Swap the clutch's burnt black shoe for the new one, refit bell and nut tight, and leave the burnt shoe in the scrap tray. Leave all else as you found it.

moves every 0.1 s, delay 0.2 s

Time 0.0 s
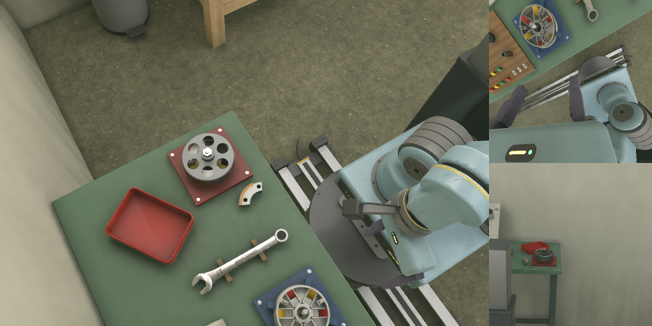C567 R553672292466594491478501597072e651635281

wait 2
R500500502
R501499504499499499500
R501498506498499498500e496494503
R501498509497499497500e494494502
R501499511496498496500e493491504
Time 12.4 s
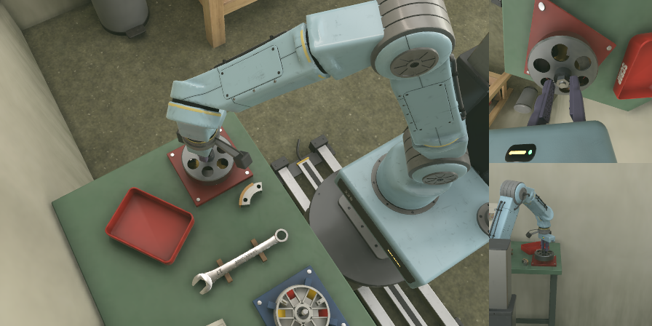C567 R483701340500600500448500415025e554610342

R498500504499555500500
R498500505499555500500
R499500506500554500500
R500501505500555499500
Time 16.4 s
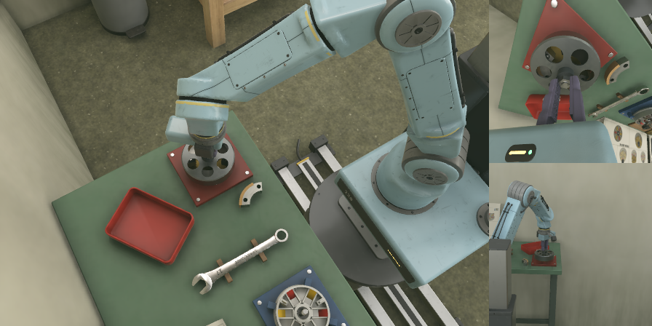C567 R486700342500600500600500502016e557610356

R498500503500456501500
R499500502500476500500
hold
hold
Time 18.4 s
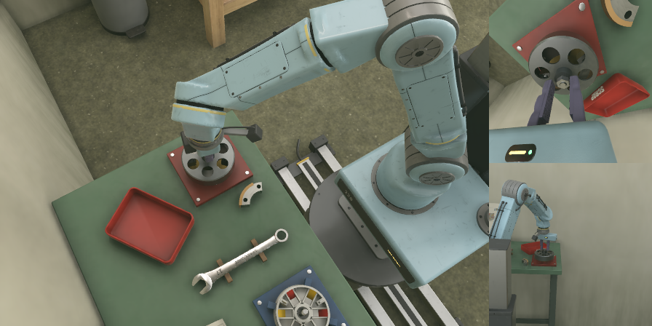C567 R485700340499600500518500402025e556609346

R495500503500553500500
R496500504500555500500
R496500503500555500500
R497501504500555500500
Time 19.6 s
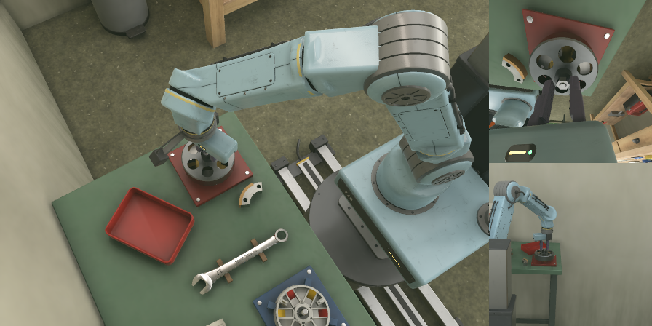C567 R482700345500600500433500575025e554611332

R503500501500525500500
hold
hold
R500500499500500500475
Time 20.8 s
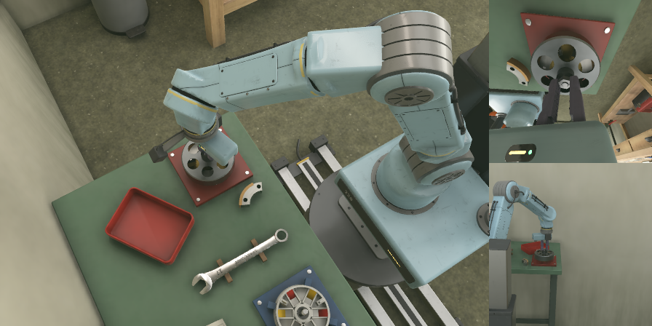C567 R483700343500600500413500549016e554610335

R500500497501445501500
R500500497500446501500e501498513
R501500497500446500500
R502500498500444501500
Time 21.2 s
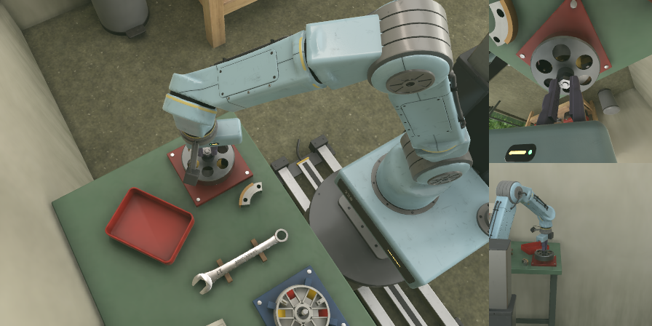C567 R482700342500600500405500469016e554610339

R502500498500444501500
R502500499501445501500
R503500500501446501500
R503500500500446501500
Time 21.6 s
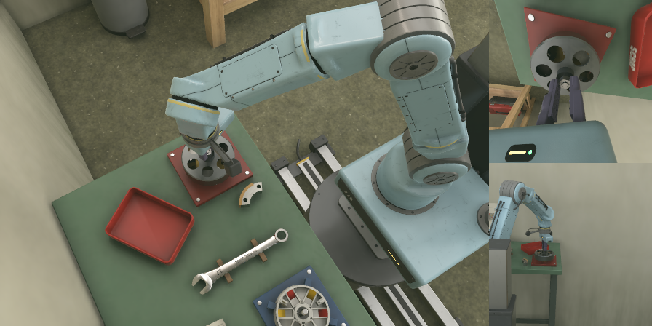C567 R484700341500600500459500409016e555609344

R503499501500447501500
R502499502500448501500
R502499502500448501500e502500513
R502499503500447501500
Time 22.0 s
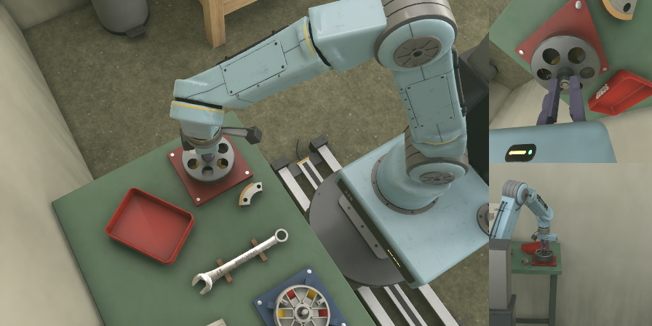C567 R485700341500600500538500407016e556609348

R501499503500447501500
R501499503500447501500
R500499504500448501500
R499499504500448501500
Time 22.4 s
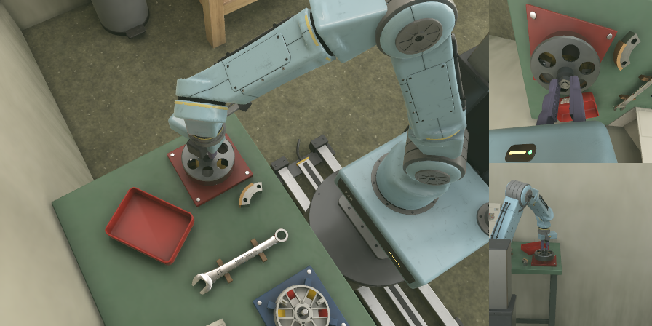C567 R486700342500600500593500463016e557609353

R499499504500448501500
R498499503500448501500
R498499503500456501500e498503514
R499499502500476500500
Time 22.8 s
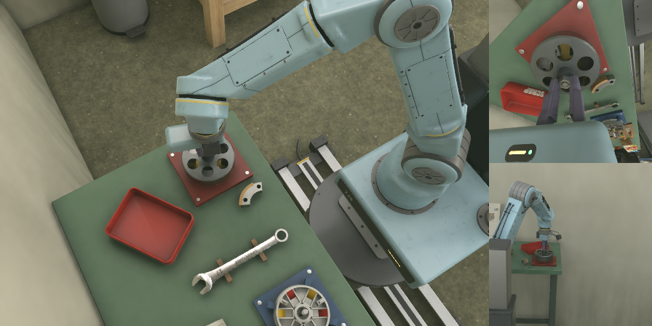C567 R486700343500600500592500540016e556610358

hold
hold
R501500501500501500510
R502500502500504500509
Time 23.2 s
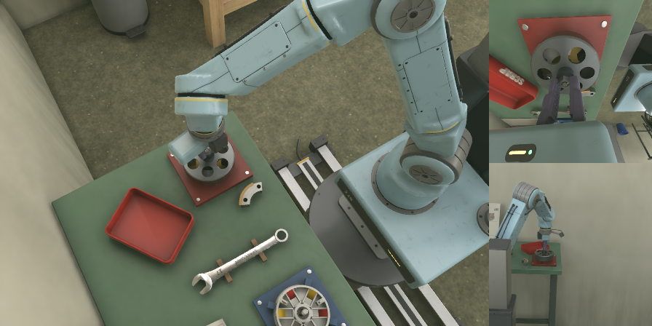C567 R486700344500600500575500566016e556611361

R503500500500522500500
R503500497500542500500
R502500495500551500500
R501500495500552500500
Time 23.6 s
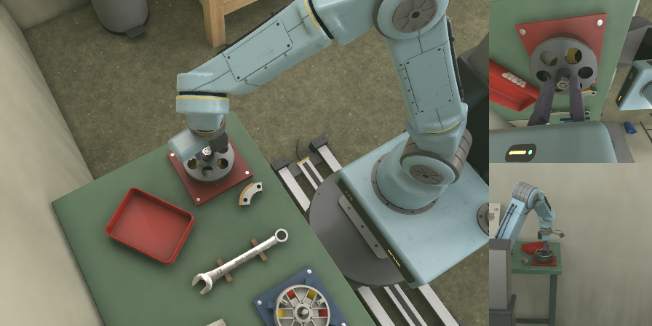C567 R486700344500600500588500547025e557610358

R500500494500552500500
R499500495500552500500
R498500495500551500500
R497500496500553500500
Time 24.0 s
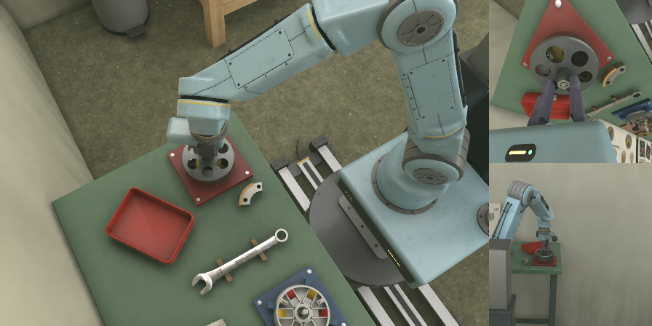C567 R487700342500600500596500471025e557609352

R497500496500553500500
R496500497500553500500
R495500498500553500500
R495500499499553500500
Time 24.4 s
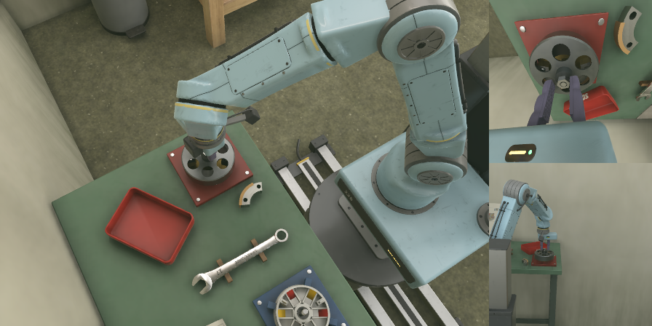C567 R486700340500600500546500411025e556609347

R495500500499554500500e496503494
R495500502500555499500
R495500503500554499500
R495500503500555500500
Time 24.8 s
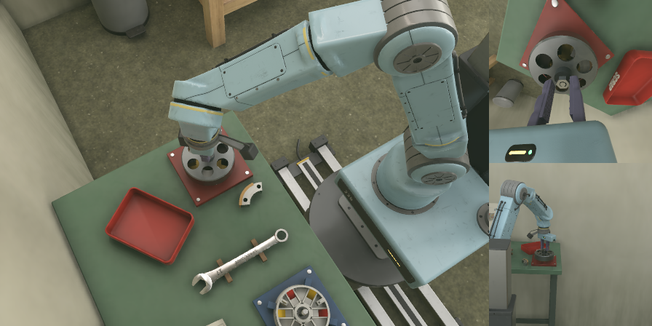C567 R483700340500600500467500406025e555610343

R497500504499555500500
R498500504499555500500
R498500505500554500500
R499500505500554499500
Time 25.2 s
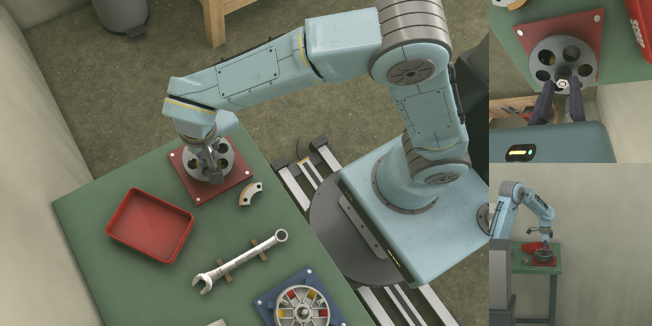C567 R482700341500600500408500462025e554610339

R501500505500555499500
R502500505500555500500
R503500505500554500500
R503500504500554500500
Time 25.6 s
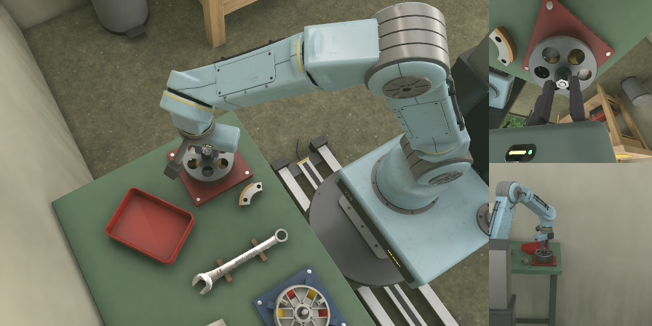C567 R482700344500600500409500542025e554611334

R504501503500555500500e502499491
R504501502500546500500
R503500502500526500500
hold
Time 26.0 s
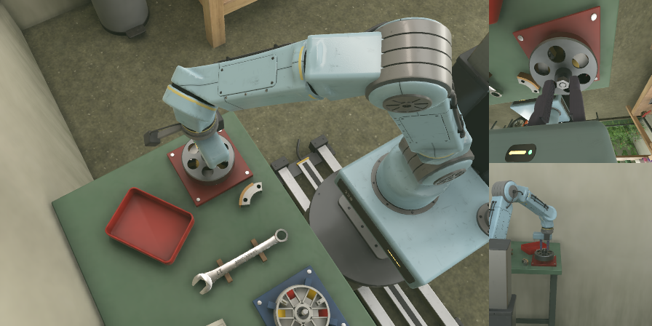C567 R483700345500600500459500591025e554611330

hold
hold
R500500498500499500475
R500500496500496500500
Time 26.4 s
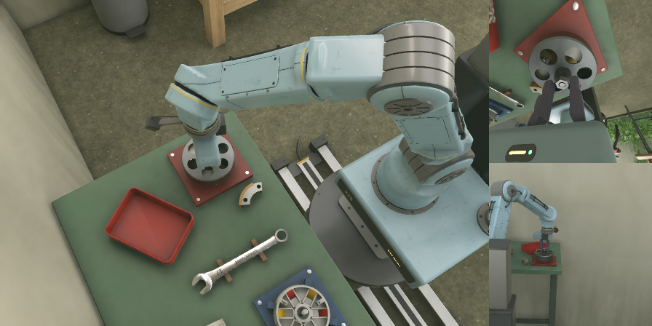C567 R484700345500600500481500598025e554611329

R499500496500477500500
R497500498500456501500
R497500498500446501500
R497500498500445500500
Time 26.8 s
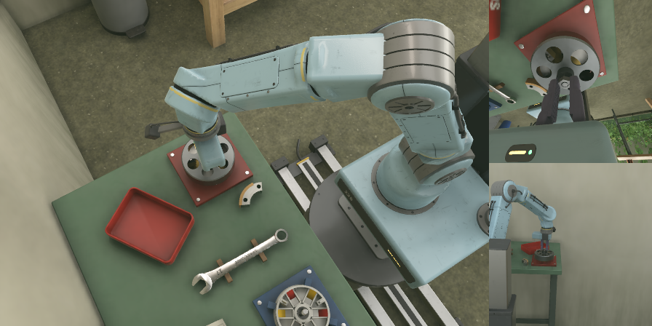C567 R483700344500600500449500586016e554610331

R498500497500445500500
R498500497500445500500
R499500497501445500500
R500500497501445501500
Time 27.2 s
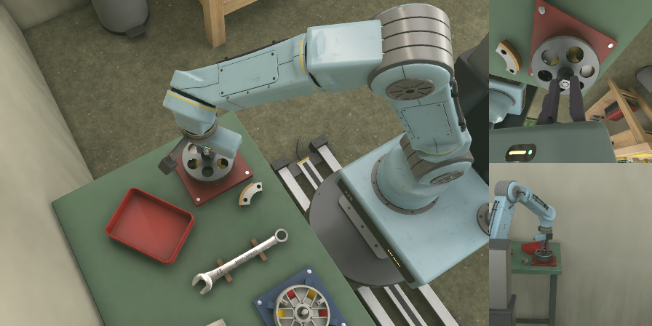C567 R482700343500600500402500521016e554610336

R500500497500446500500
R501500497500446500500
R502499498500445501500
R502499498501445501500e503499513
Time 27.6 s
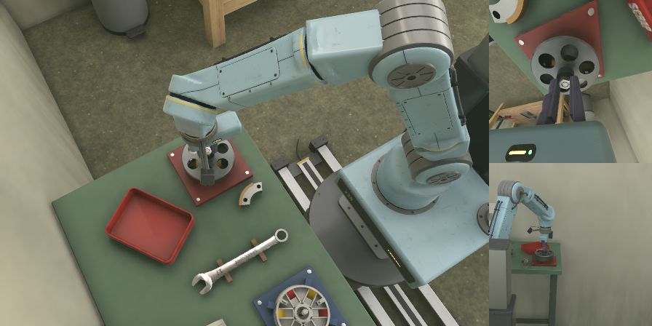C567 R483700341500600500419500441016e554610340

R502500499500445501500
R502499500500446501500
R503499500500445501500
R502499501500446501500
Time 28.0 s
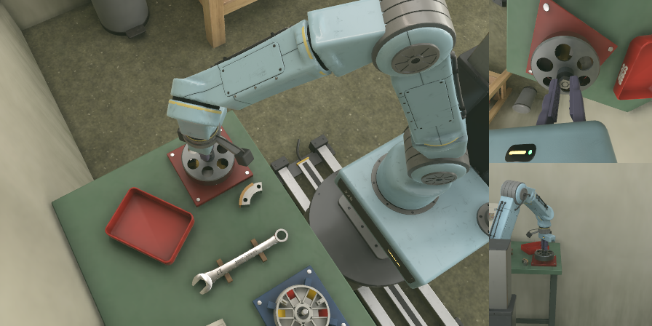C567 R484700340500600500478500403016e555610344

R502499501500448501500
R502499502500447501500
R501499502500448501500
R501499503500447501500
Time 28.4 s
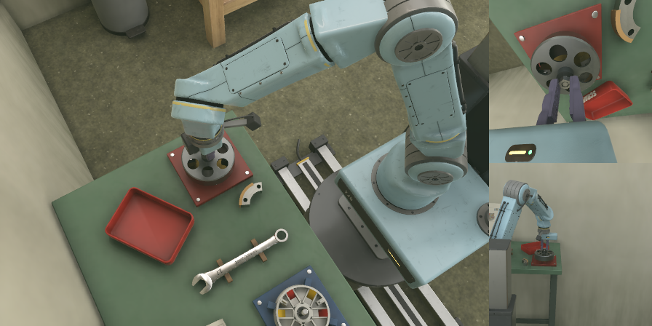C567 R486700341501600500563500423016e556609349

R501499503500447501500
R500499503500448501500
R499499503500448501500e500502515
R499499503500447501500
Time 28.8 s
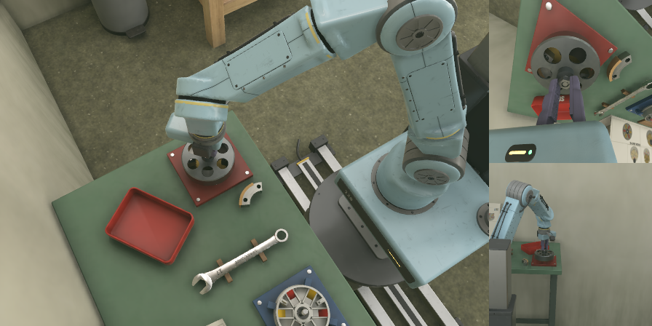C567 R486700342500600500600500491016e557609354

R498499503500448501500
R498499502500457500500
R499499501499477500500
R500499500499493500500
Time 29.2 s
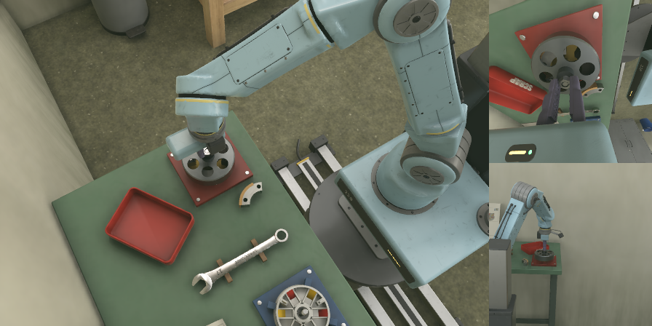C567 R486700344500600500579500561016e556611360

hold
hold
R501500501500500500510
R502500501500504500509
R503500500500522500500
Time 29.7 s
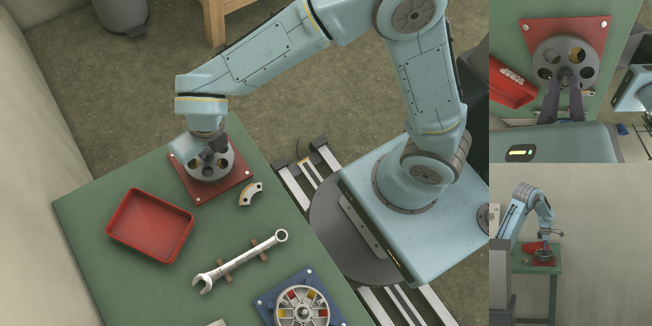C567 R486700344500600500575500566016e556611360

R503500497500542500500
R502500495499550500500
R502500495499552500500
R500500495500553500500
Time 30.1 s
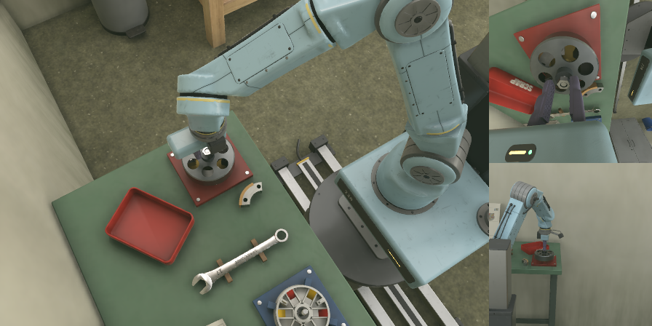C567 R487700343500600500595500530025e557609356

R499500495500552500500
R498500496500552500500
R497500496500552500500
R496500496500553499500
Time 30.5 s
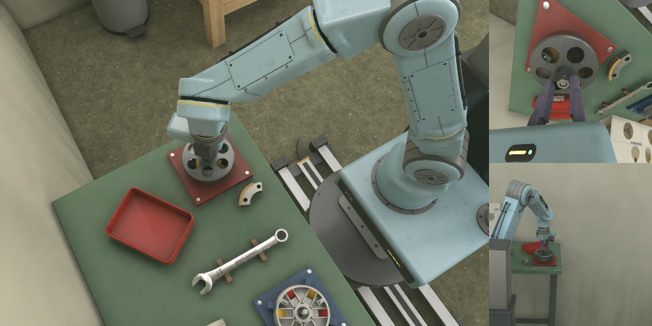C567 R487700341500600500588500453025e557609351

R496500497500552499500
R495500498500553500500
R495500499500552500500e497501494
R495500500500554500500
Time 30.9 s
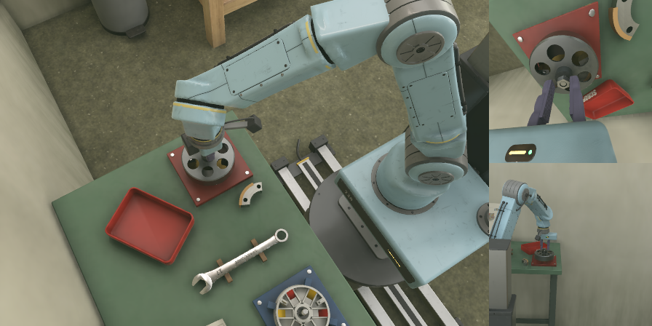C567 R485700340500600500527500404025e556609346

R495500502500555500500
R495500502499554500500
R495500503499554500500
R496500504500555499500
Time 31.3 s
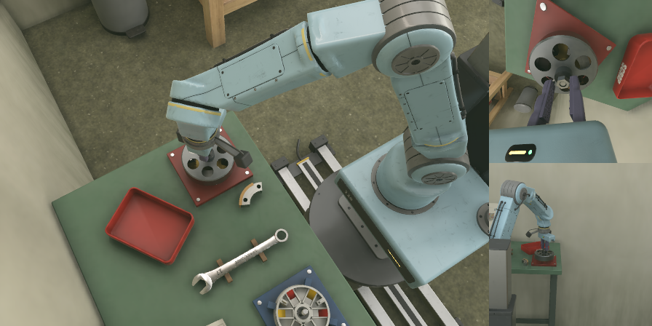C567 R483700340500600500448500414025e555610342

R498500504500554499500
R499500505500554500500
R500500505500554500500
R501500506500555500500
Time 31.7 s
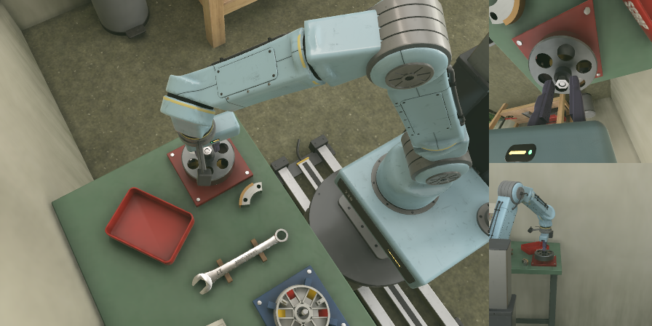C567 R481700342500600500402500480025e554610337

R501500505500554500500
R503500504499554500500
R504501504499554500500e502500493
R504500504500555500500
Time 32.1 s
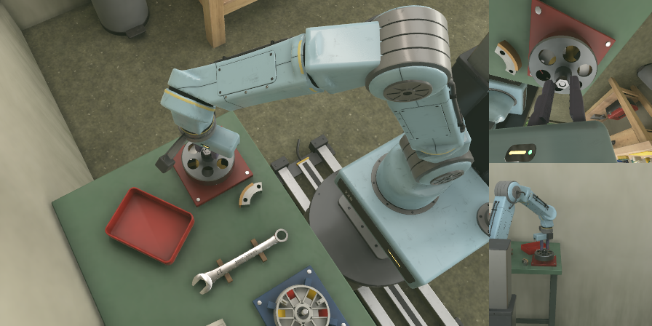C567 R482700344500600500419500559025e554611333

R504500502500545500500
R503500500500525500500
hold
hold
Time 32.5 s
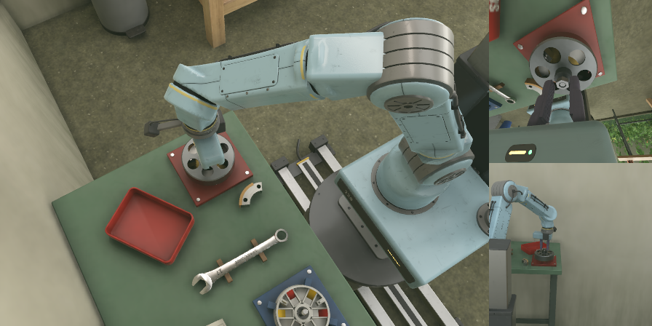C567 R484700345500600500478500598025e555611329

hold
R500500498500500500475
R500500497500496500500
R499500497500477500500
